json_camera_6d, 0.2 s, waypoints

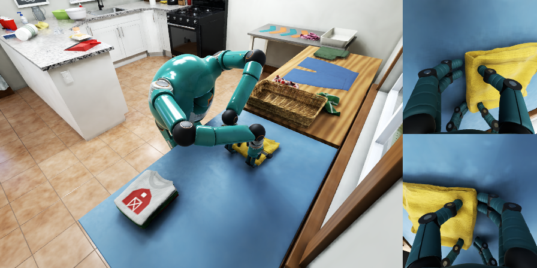R 272 133 1002, 19 60 78, -66 67 -35, 26, tips 0 -22 146, 12 21 146, -12 21 146. L 186 72 1073, 25 62 74, 77 -59 24, 27, tips 0 23 145, 12 -21 147, -12 -21 147. Base. Camera 1574, -3 -75 -66
{"right": {"position": [0.272, 0.133, 1.002], "rotation": [0.727, 0.446, -0.521, -0.659, 0.665, -0.350], "gripper": 0.026, "thumb": [0.000, -0.022, 0.146], "index": [0.012, 0.021, 0.146], "middle": [-0.012, 0.021, 0.146]}, "left": {"position": [0.186, 0.072, 1.073], "rotation": [-0.585, -0.515, 0.627, 0.773, -0.589, 0.237], "gripper": 0.027, "thumb": [0.000, 0.023, 0.145], "index": [0.012, -0.021, 0.147], "middle": [-0.012, -0.021, 0.147]}, "base": [0.000, 0.000, 0.000]}

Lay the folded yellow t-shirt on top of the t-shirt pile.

{"right": {"position": [0.272, 0.133, 1.005], "rotation": [0.728, 0.446, -0.521, -0.649, 0.694, -0.312], "gripper": 0.018, "thumb": [0.000, -0.017, 0.146], "index": [0.012, 0.016, 0.146], "middle": [-0.012, 0.016, 0.146]}, "left": {"position": [0.188, 0.072, 1.072], "rotation": [-0.584, -0.516, 0.626, 0.760, -0.618, 0.201], "gripper": 0.019, "thumb": [0.000, 0.018, 0.145], "index": [0.012, -0.016, 0.147], "middle": [-0.012, -0.016, 0.147]}, "base": [0.000, 0.000, 0.000]}
